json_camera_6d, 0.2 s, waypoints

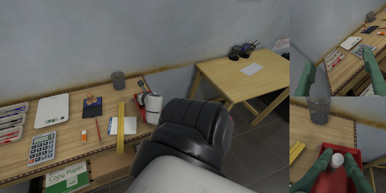R -11 -8 784, -23 -16 96, 96 -22 20, 23. L -554 318 337, -2 -69 72, 94 24 25, 100. Camera 671, 0 -67 -74
{"right": {"position": [-0.011, -0.008, 0.784], "rotation": [-0.178, -0.963, -0.200, 0.956, -0.218, 0.197], "gripper": 0.023}, "left": {"position": [-0.554, 0.318, 0.337], "rotation": [0.350, -0.684, -0.641, 0.937, 0.242, 0.254], "gripper": 0.100}}

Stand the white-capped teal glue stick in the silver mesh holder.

{"right": {"position": [-0.011, -0.034, 0.757], "rotation": [-0.179, -0.963, -0.200, 0.956, -0.218, 0.197], "gripper": 0.014}, "left": {"position": [-0.554, 0.318, 0.336], "rotation": [0.350, -0.684, -0.641, 0.937, 0.242, 0.254], "gripper": 0.100}}
